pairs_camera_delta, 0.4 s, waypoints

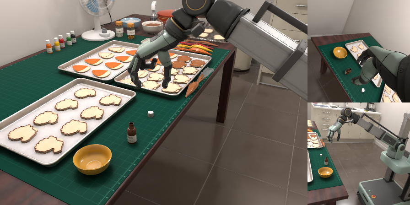R -6 -52 724, -1 87 50, -100 -3 3, 53, tips 15 12 125, 24 80 126, 6 81 125, -10 40 66. Camera 535, 0 -86 -51

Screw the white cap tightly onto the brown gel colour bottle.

position x=-1 y=+12 z=+162 rotation rx=-0.2 ry=-17.8 rz=-9.4 grip=-4 thumb thumb_x=+0 thumb_y=+2 thumb_z=+0 index index_x=+0 index_y=+0 index_z=-1 middle middle_x=+0 middle_y=-1 middle_z=-1 ring ring_x=+0 ring_y=+0 ring_z=+0
